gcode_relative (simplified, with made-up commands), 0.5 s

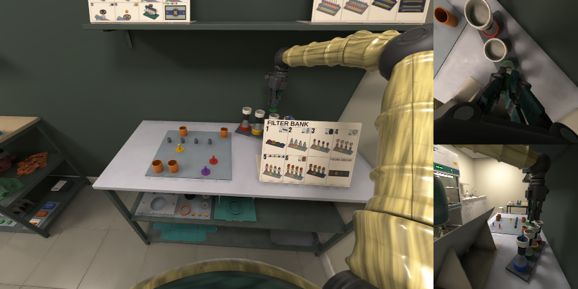R 890 -521 238, 0 1 -100, 15 -99 -1, 10. Base. Head -13 40. Camera 133 -21 644, 75 -17 -64, -22 -98 0

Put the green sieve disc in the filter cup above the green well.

G91 G1 X-3.3 Y-12.0 Z-15.8 A0.0 B0.0 C0.0 S0.0
